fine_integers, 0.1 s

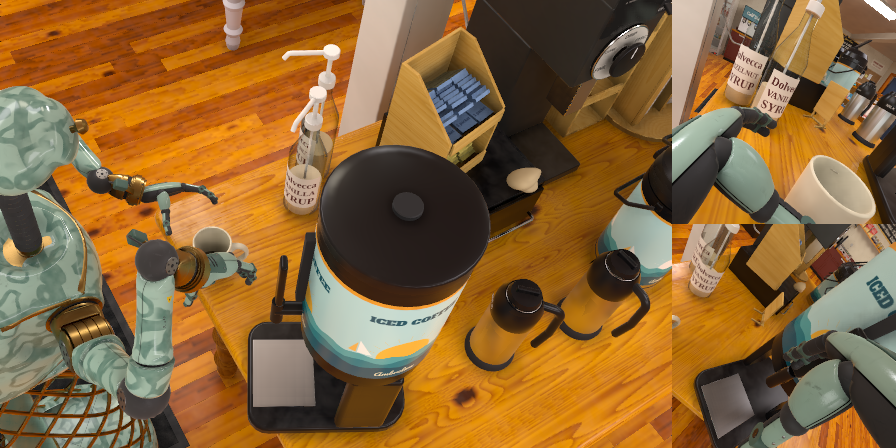R 273 -262 1262, 0 0 -100, 100 0 0, 81, tips 13 -10 103, 18 89 104, 3 90 105. L 376 52 981, 25 -92 -29, -97 -25 -1, 81, tips 13 22 97, 18 -101 97, 3 -102 98. Camera -2 -795 2337, 39 42 -82, 84 -52 13
27265,-26230,126238,-22191,-22194,0,8060,1259,-1032,10331,1784,8896,10429,338,8961,10529,37639,5159,98055,16379,-12674,12171,8060,1285,2209,9670,1762,-10052,9670,339,-10184,9800

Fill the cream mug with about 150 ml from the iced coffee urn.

27301,-26205,126221,-22198,-22189,12,8060,1258,-1031,10331,1784,8896,10429,337,8961,10529,36994,5248,95731,16146,-12463,12348,8060,1295,2281,9685,1844,-10113,9710,339,-10100,9780
